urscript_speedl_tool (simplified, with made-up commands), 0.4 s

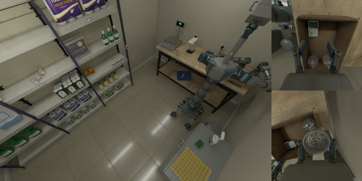R 1528 1269 1050, 23 96 13, 45 1 -89, 49. L 1349 1299 1167, -11 99 13, 75 -1 67, 67. Base. Camera 2365, -7 82 57, 100 8 0

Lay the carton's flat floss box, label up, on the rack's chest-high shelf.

right: speedl(in_tool([-0.001, -0.001, 0.000, 0.00, 0.00, 0.00]), a=5)
right: rq_move(133)
left: speedl(in_tool([0.001, -0.016, 0.068, 0.01, 0.00, -0.02]), a=5)
left: rq_move(184)
set_base([0.000, 0.000, 0.000])
